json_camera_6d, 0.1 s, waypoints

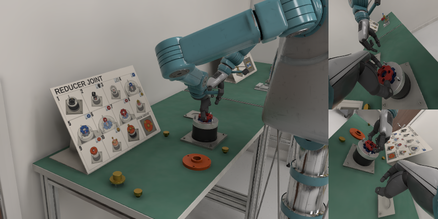R 215 -32 1460, -3 93 35, -88 15 -45, 10, tips 16 29 124, 15 65 126, 7 43 74. L 164 30 1313, 9 92 39, -21 40 -89, 30, tips 16 -16 108, 16 -78 109, 6 -45 63. Base. Camera 589, 3 -93 -36
{"right": {"position": [0.215, -0.032, 1.460], "rotation": [0.470, 0.324, -0.821, -0.882, 0.146, -0.448], "gripper": 0.010, "thumb": [0.016, 0.029, 0.124], "index": [0.015, 0.065, 0.126], "middle": [0.007, 0.043, 0.074]}, "left": {"position": [0.164, 0.030, 1.313], "rotation": [0.974, 0.002, -0.226, -0.207, 0.403, -0.891], "gripper": 0.030, "thumb": [0.016, -0.016, 0.108], "index": [0.016, -0.078, 0.109], "middle": [0.006, -0.045, 0.063]}, "base": [0.000, 0.000, 0.000]}

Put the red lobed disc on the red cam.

{"right": {"position": [0.215, -0.032, 1.459], "rotation": [0.466, 0.325, -0.823, -0.884, 0.144, -0.444], "gripper": 0.011, "thumb": [0.016, 0.028, 0.124], "index": [0.015, 0.065, 0.125], "middle": [0.007, 0.043, 0.074]}, "left": {"position": [0.164, 0.034, 1.315], "rotation": [0.977, -0.002, -0.212, -0.193, 0.408, -0.892], "gripper": 0.015, "thumb": [0.016, -0.020, 0.108], "index": [0.017, -0.072, 0.107], "middle": [0.006, -0.045, 0.063]}, "base": [0.000, 0.000, 0.000]}
